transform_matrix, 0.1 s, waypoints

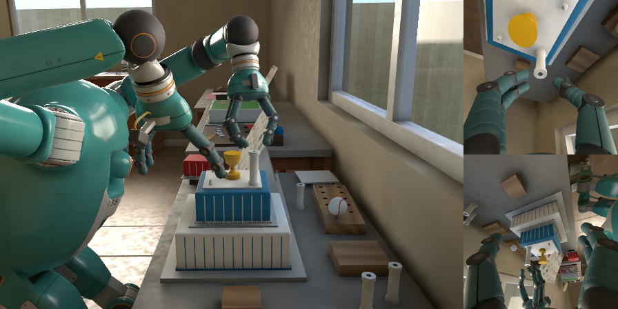R 369 -369 272, 15 40 -90, -94 34 0, 126, tips 0 -72 146, 12 71 147, -12 71 147. L 500 -184 275, 11 -31 -94, 93 37 -1, 37, tips 0 28 145, 12 -26 146, -12 -26 147. Base. Camera 474 -1049 474, -2 97 -26, 100 2 -2
right matrix: -0.304 -0.941 0.148 0.369 -0.851 0.338 0.401 -0.369 -0.428 -0.004 -0.904 0.272; gripper: 0.126; thumb: 0.000 -0.072 0.146; index: 0.012 0.071 0.147; middle: -0.012 0.071 0.147
left matrix: -0.351 0.930 0.109 0.500 0.876 0.367 -0.314 -0.184 -0.332 -0.014 -0.943 0.275; gripper: 0.037; thumb: 0.000 0.028 0.145; index: 0.012 -0.026 0.146; middle: -0.012 -0.026 0.147
base: 0.000 0.000 0.000

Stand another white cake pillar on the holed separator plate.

right matrix: -0.304 -0.941 0.148 0.370 -0.851 0.338 0.401 -0.368 -0.428 -0.004 -0.904 0.272; thumb: 0.000 -0.073 0.145
left matrix: -0.348 0.931 0.113 0.501 0.880 0.366 -0.303 -0.184 -0.323 -0.006 -0.946 0.283; gripper: 0.040; index: 0.012 -0.028 0.146; middle: -0.012 -0.028 0.147
